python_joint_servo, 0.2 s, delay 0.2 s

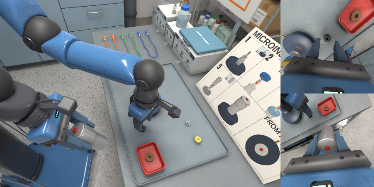R joints -25 -16 136 -12 -92 -160, 402 -116 168, 51 1 -86, 2 -100 0, 46. L joints -26 29 67 0 -96 166, 552 -17 60, -1 0 -100, -64 -77 0, 41. Torso joints 785. Camera 521 -291 564, 4 62 -79, 100 -1 4
right.servo_j([-0.437, -0.277, 2.380, -0.207, -1.599, -2.788])
right.gripper.move(0.046)
left.servo_j([-0.456, 0.501, 1.171, 0.003, -1.676, 2.904])
left.gripper.move(0.041)
torso.move(0.785)

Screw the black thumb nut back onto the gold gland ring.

right.servo_j([-0.436, -0.278, 2.382, -0.206, -1.599, -2.789])
right.gripper.move(0.036)
left.servo_j([-0.458, 0.501, 1.128, 0.004, -1.629, 2.904])
